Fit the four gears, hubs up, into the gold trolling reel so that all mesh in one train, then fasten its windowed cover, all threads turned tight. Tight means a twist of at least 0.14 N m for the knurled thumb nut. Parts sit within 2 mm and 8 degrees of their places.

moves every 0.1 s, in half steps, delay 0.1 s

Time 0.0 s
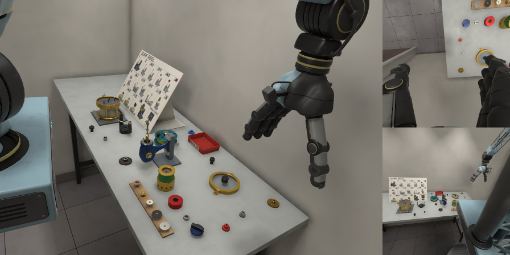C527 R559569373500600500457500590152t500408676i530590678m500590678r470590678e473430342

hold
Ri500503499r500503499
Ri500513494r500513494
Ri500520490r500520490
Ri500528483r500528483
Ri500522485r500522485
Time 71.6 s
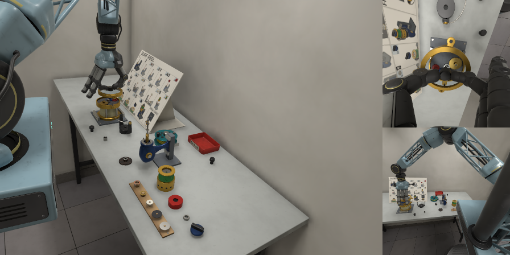C527 R420610540500600500421500439018t500477658i530602674m500518660r470603673e444473448

R488518510
R495508503
hold
hold
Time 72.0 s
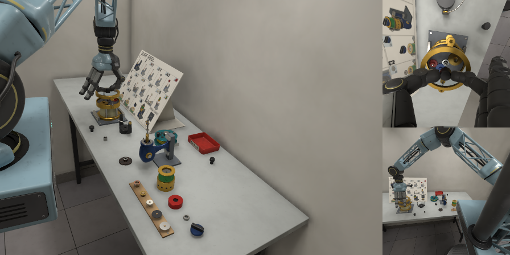C527 R417613542500600500421500438018t500477658i530602674m500518660r470603673e442478451

hold
hold
R502500498500498500500
R503506496500496500500
R503510496500494500500
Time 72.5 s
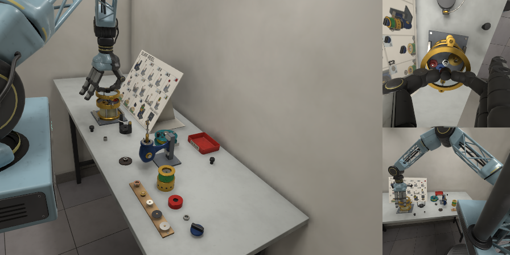C527 R417613542500600500422500438018t500477658i530602674m500518660r470603673e442477451

R501510496
R500510498500498500500
R500510498
R500510500
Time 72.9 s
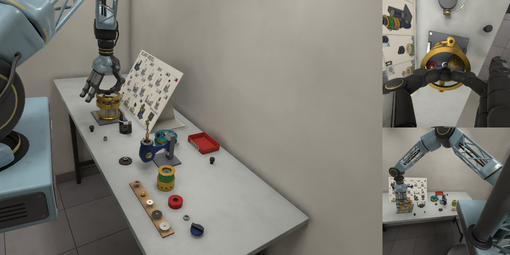C527 R418616542500600500423500436018t500477658i530602674m500518660r470603673e443478451

R500510500
R500510500
R502510500
R500510498
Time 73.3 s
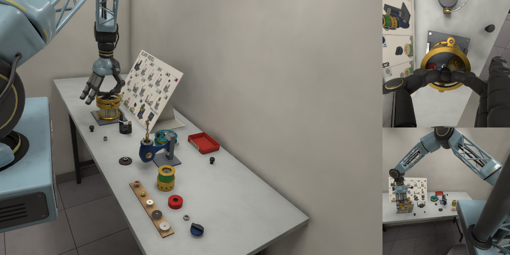C527 R418618542500600500423500436018t500477658i530602674m500518660r470603673e443480452

R500510498
R500508498
hold
hold
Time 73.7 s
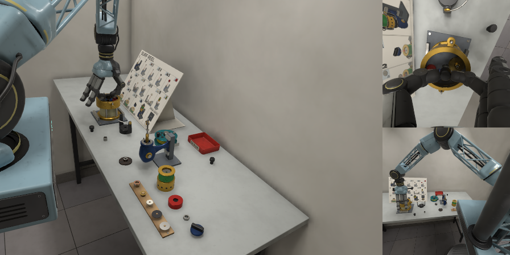C527 R418620542500600500423500436018t500477658i530602674m500518660r470603673e443481453

Rt500506497i500506497m500489494
R500498500t500502499i500502499m500495498r500502499
Rt500499500i500499500m500500501r500501500
R500496500m500501500
Rt500499500i500498501
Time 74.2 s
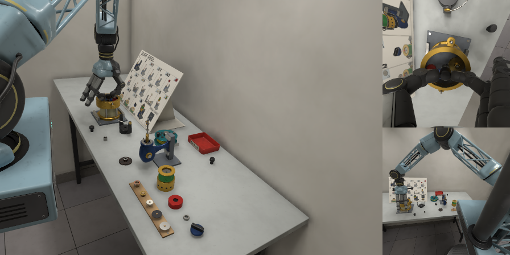C527 R418620542500600500423500436020t500476658i530604673m500518660r470603673e443481453

R500494498m500501499r500499501
R500490498t500497500i500505498m500503499r500503498
R500484500t500494500i500508495m500507500r500508494
R500480500t500495500i500513491
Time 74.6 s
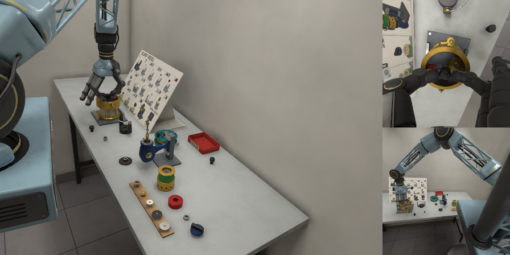C527 R418619542500600500423500436023t500474658i530603673m500520660r470604673e443480453

R502478500t500498500i500508495m500504500r500516489
R502476498i500513490r500514490
R500478500t500501500r500511492
R498486500i500509492r500511490
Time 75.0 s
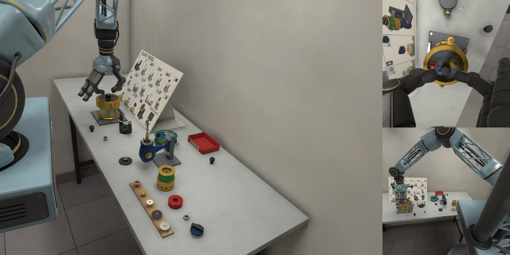C527 R418614542500600500423500436032t500471657i530614666m500526660r470613667e443478451

Ri500506495
Ri500504496r500508493
hold
Rt500500501r500504496
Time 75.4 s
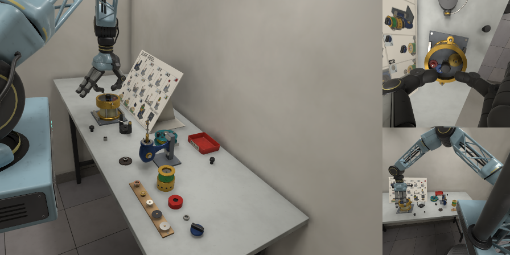C527 R418613542500600500423500436032t500471657i530625657m500526660r470619662e443477451

Rt500493508m500507507r500502498
Rt500474519i500503497m500527518r500502498
Rt500451520i500503497m500549519r500505496
Rt500448511i500503497m500554510
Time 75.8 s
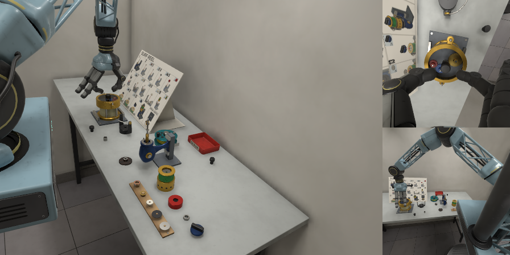C527 R418613542500600500423500436048t500464666i530619662m500535669r470620661e443477451

Ri500503497
Rt500480497i500503497m500518497
Rt500489497
hold
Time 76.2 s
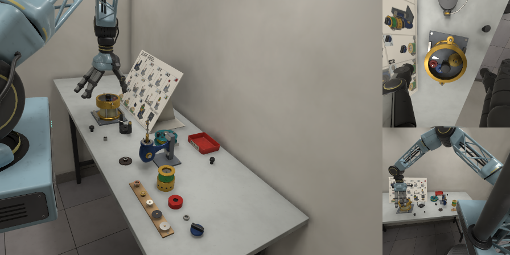C527 R418613542500600500423500436152t500413678i530617664m500588679r470625657e443477451

R500498498t500499499i500509492m500499500
R499492494t500505500i500509492m500495500
R498484487t500508500m500492500
R493478472t500510500m500490500
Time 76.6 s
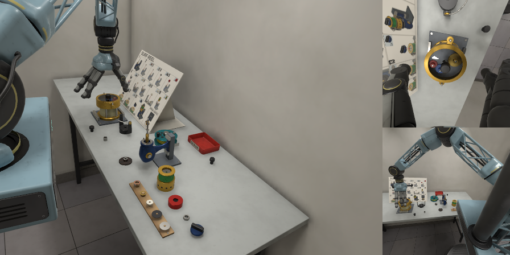C527 R418612541500600500423500436152t500410676i530619662m500588678r470625657e443477450

R488474457500502500500t500510499m500490499
R482478437t500509499m500489499
R480484420498502500500t500507500m500489500
R476496399498502500500t500506500m500490500
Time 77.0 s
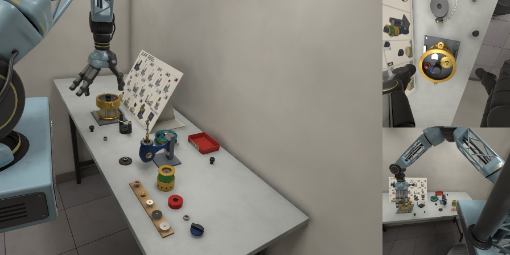C527 R415608533500600501423501436129t500422676i530620661m500574678r470625657e442468445

R474508388498504500500t500506500m500489501
R478532399t500507499m500489500
R483554425500502502500t500508499m500488500
R489566455498502502500t500508500m500489500
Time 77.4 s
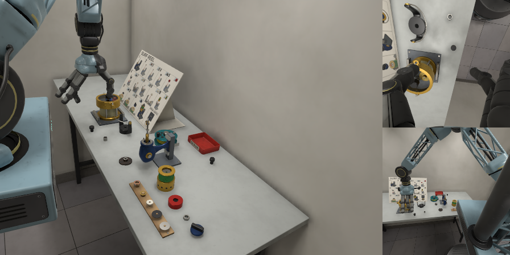C527 R410610512501600501421501438109t500429676i530620661m500561678r470625657e439458437

R495562474t500508500m500489500
R498548489500502500500t500509500m500489500
R501534496t500509500m500488500
R498518498t500510500m500488500
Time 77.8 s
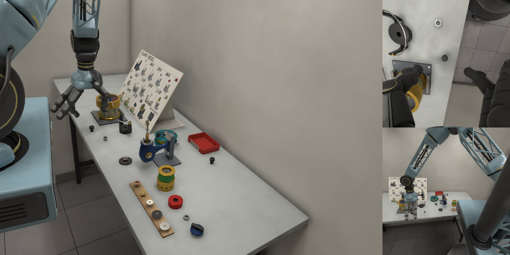C527 R409623505500600500421500439087t500438676i530620661m500548678r470625657e438462441

Rt500509500m500488500
Rt500509500m500488500
Rt500510500m500488500
Rt500511500m500495500
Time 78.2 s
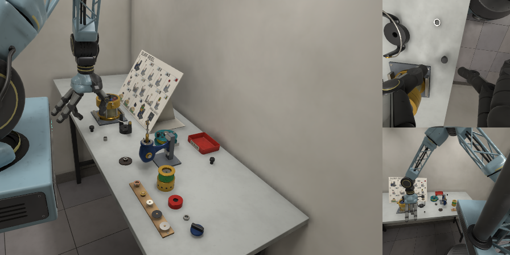C527 R408625505500600500421500439062t500448676i530620661m500534678r470625657e437463442

R502502500t500512500m500495500
R502514500t500512500m500497500
R504528501t500512500e492516517
R506542499t500512500e491524523
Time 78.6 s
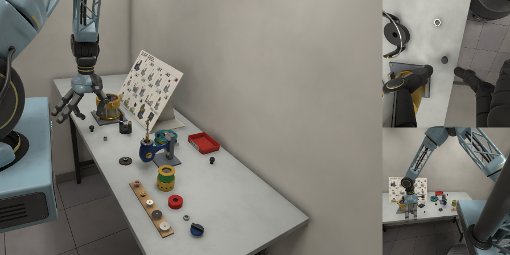C527 R408626505500600500421500439042t500461676i530620661m500526678r470625657e437464443

R506546499t500503499i500504496m500494498r500499501e493530523
R502542498500500500500t500501500m500499500r500499500
R502532500t500502500i500505496
R500522500t500503499i500505496m500498499r500499500
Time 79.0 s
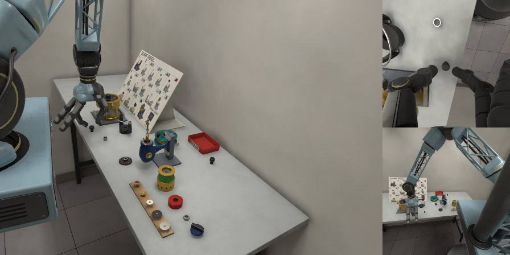C527 R410635505500600500420500439030t500469676i530620662m500522677r470624657e436470447

R500514500t500509498i500502498m500489497r500496503
Rt500502500i500503497m500502500r500501499
Rt500502500m500499500r500501500
Rt500499501m500507502
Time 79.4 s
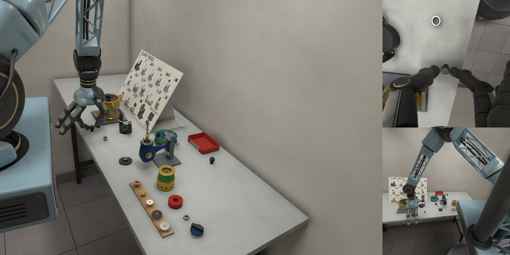C527 R409638505500600500421500439020t500474675i530622659m500518676r470622659e436472449

Rr500501499
Rt500500501m500501501
Rt500504500m500496500
Rt500505500
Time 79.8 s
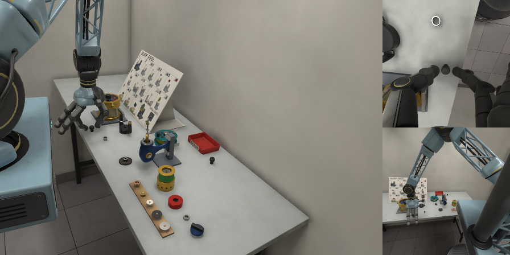C527 R409638505500600500421500439027t500473676i530624657m500523678r470624657e435472449

Rt500505500m500495500
Rt500505500m500496500
Rt500505500m500496500
Rt500502499m500497499r500500501
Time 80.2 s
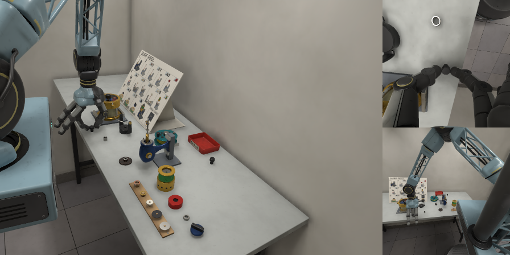C527 R409638505500600500421500439018t500478676i530624657m500519678r470624657e435472449

Rt500504498i500495504m500491496r500498502
Rt500508497i500493506m500485494r500493506
Ri500493506r500491508
Rt500509497i500492506r500491507
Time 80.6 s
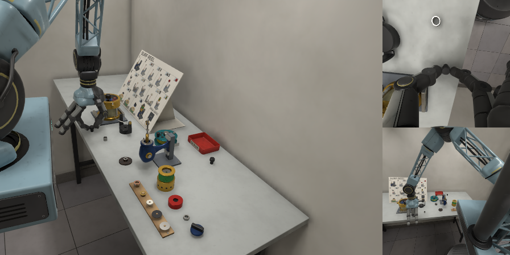C527 R409638505500600500421500439015t500479676i530621660m500517677r470620661e435472449

R500492500i500492506r500494504
R502480500500498500500i500492506r500495504
R504462503500488500500t500509497i500492505r500495503
R505448505500476500500i500492505r500494504
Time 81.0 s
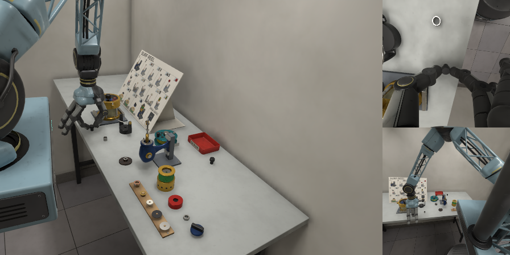C527 R410637505500600500421500439015t500479676i530612667m500517677r470610669e436471448

R508430512500466500500i500492505
R509418514500460500500i500492505r500496502
R519404528500456500500
R530402543498454500500
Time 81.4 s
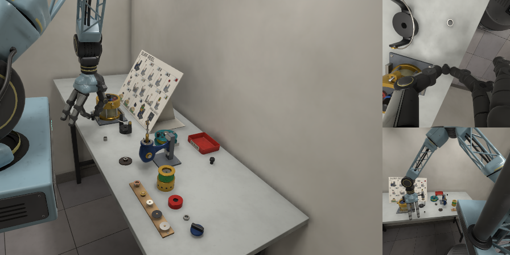C527 R411623507500600500437501423015t500479676i530602673m500517677r470604672e442464441

R543426560498452502500i500499500r500497502
R549460569500454502500r500496502e550526506
R550490567500458500500
R539500559500462500500i500498501r500499500
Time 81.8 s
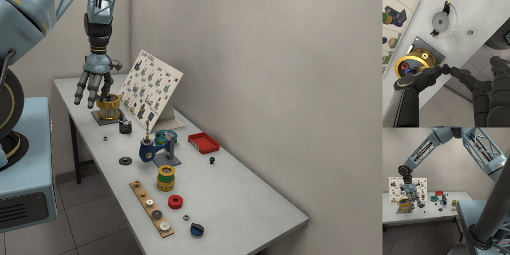C527 R419607518500600500466500406015t500479676i530599675m500517677r470601674e453464438

R528506542500472500500i500497501r500498501
R521506529502484500500
R512504513
R504502503i500498501r500498500
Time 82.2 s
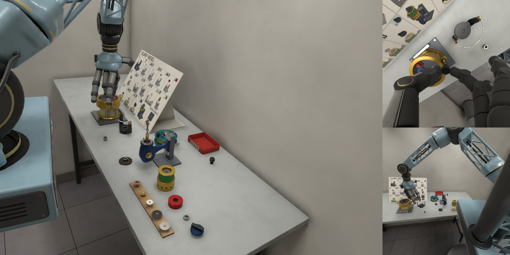C527 R426608528500600499487499401015t500479676i530596676m500517677r470598675e459471441

hold
hold
Rr500498501
hold
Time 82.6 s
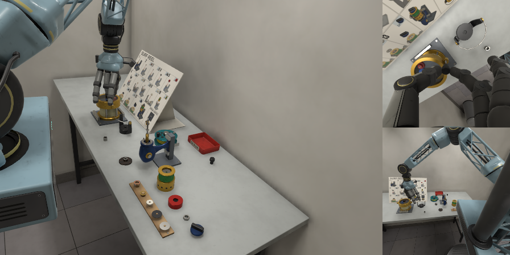C527 R426608529500600500487500401015t500479676i530594677m500517677r470596675e459471441

R500502500
R500506500
R500510500
R500510498
R500510498
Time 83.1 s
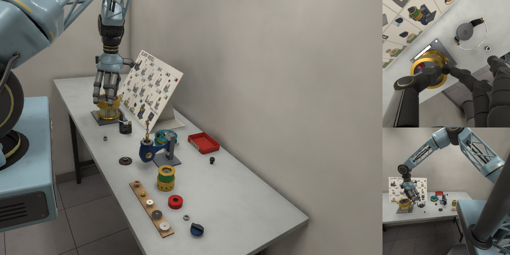C527 R426610529500600500487500401015t500479676i530594677m500517677r470594677e459472442

R500510498
R500512500
R500512500
R500512500
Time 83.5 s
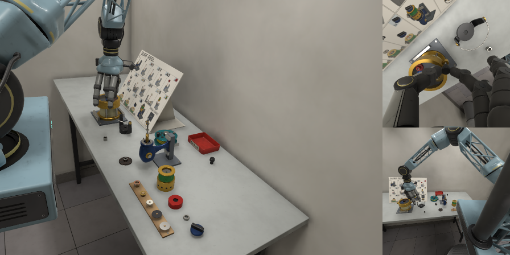C527 R426612529500600500487500401015t500479676i530594677m500517677r470594677e459473443

R500510498
R500510498
R500506500
R500504500
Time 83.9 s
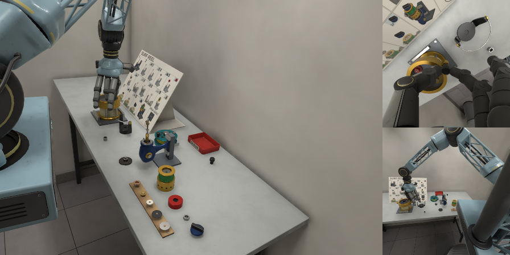C527 R426614529500600500487500401015t500479676i530594677m500517677r470594677e459474443

hold
hold
R502498498500522500500
R502498498500546500500
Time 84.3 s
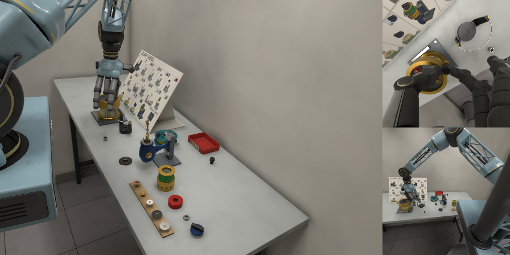C527 R426615529500600500487500401015t500479676i530594677m500517677r470594677e459475444

R500498500500572500500
R500500500500588500500
R500500498500598500500
R500498498500602500500
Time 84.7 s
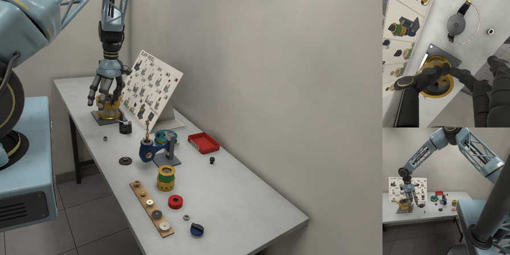C527 R426615529500600500444500417014t500479676i530594677m500517677r470594677e453472444

R500498498498602500500
R500500498498602500500
R500500498500604498500e442484503
R500498500500604498500
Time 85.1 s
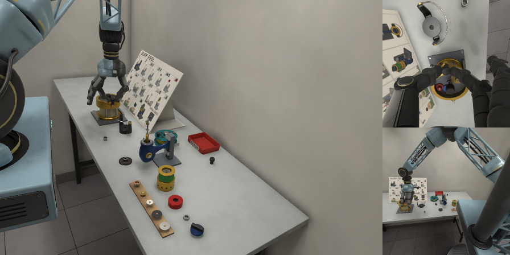C527 R426615529500600500403499477014t500479676i530594677m500516677r470594677e444469445

R500498500500602500500
R502498500500602500500
R500498500500606500500
R500500500500606500500e440494504
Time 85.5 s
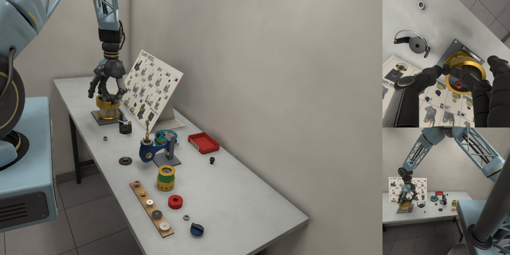C527 R426615529500600500413500550014t500480676i530594677m500517677r470594677e433466445

R500500500500606500500
R500498500498606498500
R502498500498608498500
R500500500500606500500
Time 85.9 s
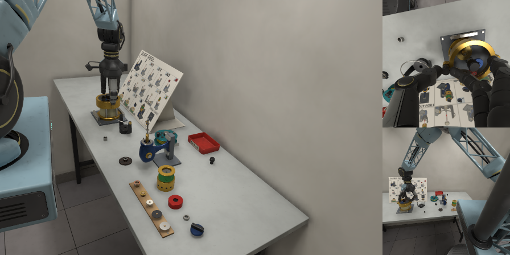C527 R426615529500600500474500597014t500480676i530594677m500516677r470594677e421465446

R500498498502606500500
R500498498500606500500
R500500500500604498500
R502500500500602498500
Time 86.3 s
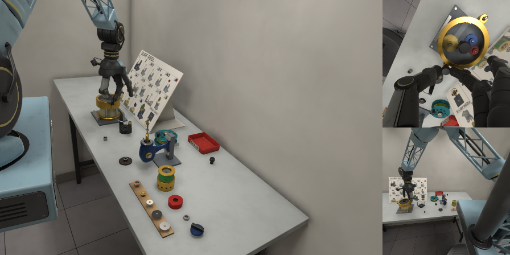C527 R426615529500600500550500587014t500480676i530594677m500516677r470594677e411466446

R500498498500600500500
R500498498500600500500e447514501
R500498500500602500500
R500498500500602500500
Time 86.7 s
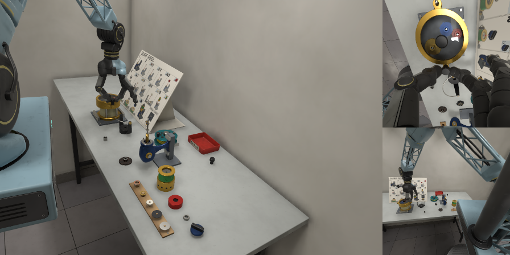C527 R427615529500600500595500530014t500479676i530594677m500516677r470594677e401468447

R500500500500600500500
R500498498500598498500
R500498498500596498500
R500500500500596500500e449524502
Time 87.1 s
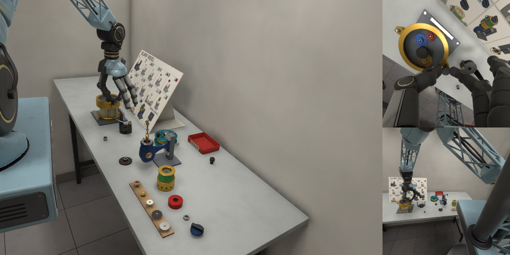C527 R426615529500600500591500458014t500480676i530594677m500516677r470594677e391472447

R500500500500598500500
R500500500500598500500
R500498500500586500500
R500498500500550500500
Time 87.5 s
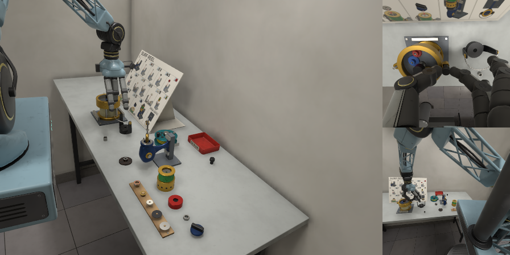C527 R426615529500600500541500409014t500480676i530594677m500517678r470594677e381477447

hold
hold
R500498500500490500500m500488496
R500498500500480500500t500504499m500495499
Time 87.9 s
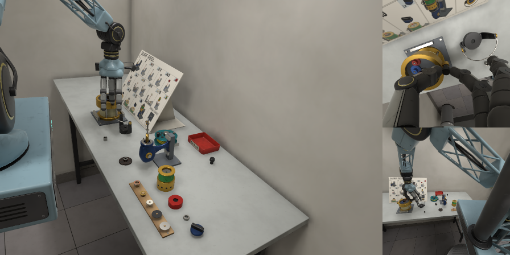C527 R426615529500600500520500402014t500480676i530594677m500517678r470594677e378478448

R500500500500466500500t500499500m500499500
R500500500500450500500m500500499
R502500500500430500500t500499500m500500499
R502500498500412500500t500499500m500500499e535480499
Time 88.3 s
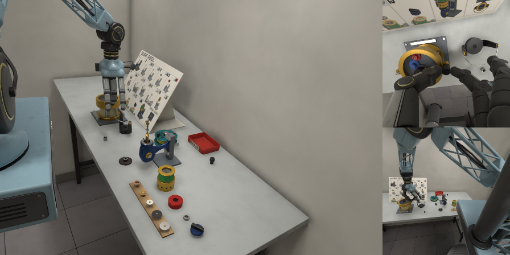C527 R426615529500600500542500409017t500479676i530594677m500518678r470594677e381476447

R500498498500404500500t500498500m500501500
R500500498500400500500t500496500m500503500
R500500500500400500500
R502498500500400502500t500498500i500507497r500507497
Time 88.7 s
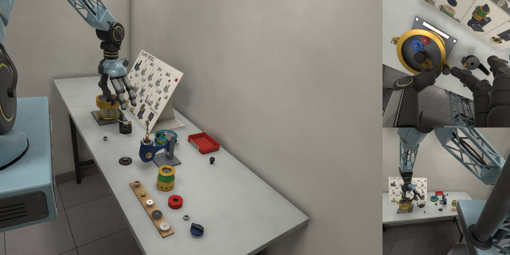C527 R426615529500600500590499456020t500477676i530594677m500520678r470594677e389472447

R500498500500400502500i500517491r500517491
R500498500500400500500i500517491m500501500r500517491e543486499
R500498500500398500500i500516490r500516490
R498500498500396500500i500513491r500514490
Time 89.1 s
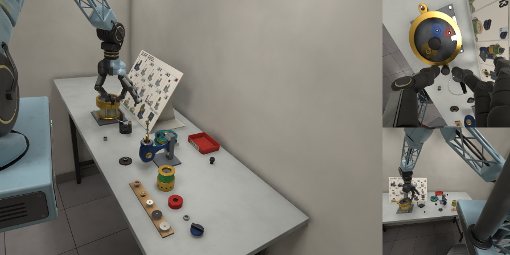C527 R427615529500600500596500528024t500475676i530608670m500522678r470608670e400468447

R502500498500396502500i500509493r500511491
R500500500500394502500i500506494r500508493
R498498500500394500500i500505496e547494497
R498498500500396500500i500505496r500505496
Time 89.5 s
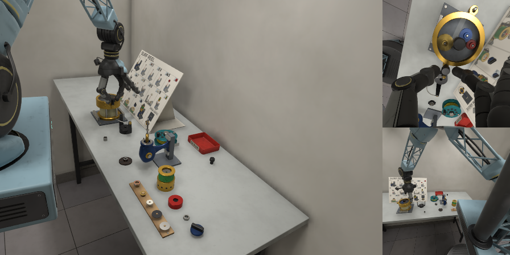C527 R426615529500600500550500587025t500475676i530620661m500523678r470620661e411466446

R500500498500396500500
R502500498500394502500
R500500498500394502500
R498498500500396500500i500501499e545502499
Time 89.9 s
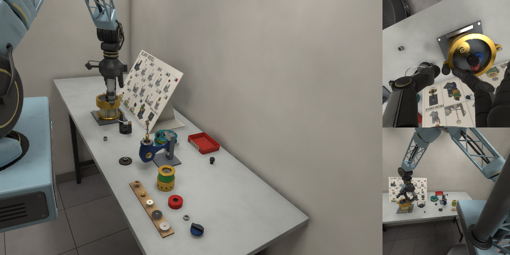C527 R426615529500600500475500597025t500475676i530624658m500523678r470624657e421465446

R498500500500396500500
R500500500500394500500
R502500498500394500500
R500500498500396500500
